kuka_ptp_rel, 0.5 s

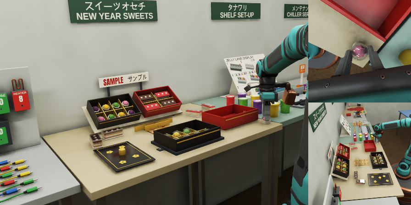R joints 17 -13 121 0 71 97, 491 -131 873, 0 1 -100, 92 -40 0, 36. Camera -618 602 1246, 96 -18 -22, -20 -98 -7

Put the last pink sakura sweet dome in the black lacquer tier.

PTP_REL {A1 -1.69, A2 -1.15, A3 -2.78, A4 -0.47, A5 3.86, A6 0.34}
GRIP(33.8)
